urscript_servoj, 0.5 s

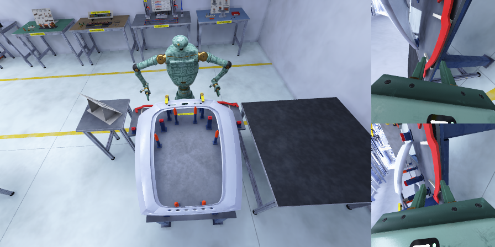R joints 32 80 -122 94 -65 -85 -81, 236 -478 68, 90 15 -40, -39 -9 -92, 36. L joints 34 74 -125 107 -34 -101 93, 242 447 69, 91 16 -39, -39 -6 -92, 35. Torso joints 354. Base. Camera 1734 14 1481, -60 -1 -80, 4 100 -4
servoj([0.5664, 1.3965, -2.1372, 1.6432, -1.1377, -1.4877, -1.4073]) # right
rq_move(172) # right
servoj([0.6011, 1.2915, -2.1763, 1.8758, -0.5934, -1.7660, 1.6197]) # left
rq_move(174) # left
set_torso([0.354])
set_base([0.000, 0.000, 0.0000])

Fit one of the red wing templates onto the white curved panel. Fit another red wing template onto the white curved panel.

servoj([0.2378, 0.8936, -1.8316, 0.8318, -0.9022, -2.0139, -0.8516]) # right
rq_move(205) # right
servoj([0.3449, 0.8980, -1.9079, 1.2614, -0.4919, -2.1283, 1.9851]) # left
rq_move(205) # left
set_base([0.000, 0.000, -0.0003])
